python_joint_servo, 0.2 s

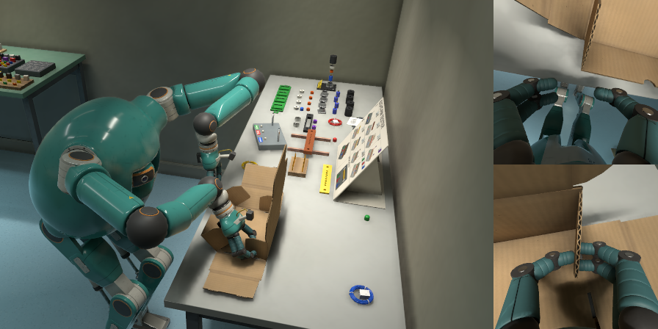R joints 113 57 -87 121 -133 85 8, 559 -111 9, 63 -10 -77, -6 -100 8, 0, tips 0 -8 129, 12 8 133, -12 7 127. L joints 126 59 -79 138 -85 85 32, 354 85 66, 13 2 -99, 28 -96 2, 49, tips 0 34 130, 12 -32 131, -12 -32 131. Torso joints 351. Base. Camera 844 -1061 943, -27 80 -53, 94 34 3
right.servo_j([1.966, 0.986, -1.526, 2.119, -2.324, 1.487, 0.147])
right.gripper.move(0.000)
right.move_thumb(0.000, -0.008, 0.129)
right.move_index(0.012, 0.008, 0.133)
right.move_middle(-0.012, 0.007, 0.127)
left.servo_j([2.203, 1.036, -1.384, 2.405, -1.481, 1.480, 0.564])
left.gripper.move(0.049)
left.move_thumb(0.000, 0.034, 0.130)
left.move_index(0.012, -0.032, 0.131)
left.move_middle(-0.012, -0.032, 0.131)
torso.move(0.351)
base.move(0.000, 0.000, 0.000)

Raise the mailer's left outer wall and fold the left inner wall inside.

right.servo_j([1.963, 0.985, -1.530, 2.118, -2.331, 1.487, 0.150])
right.move_thumb(0.000, 0.004, 0.121)
right.move_index(0.012, -0.001, 0.127)
right.move_middle(-0.012, -0.004, 0.121)
left.servo_j([2.257, 0.813, -1.409, 2.330, -1.510, 1.538, 0.787])
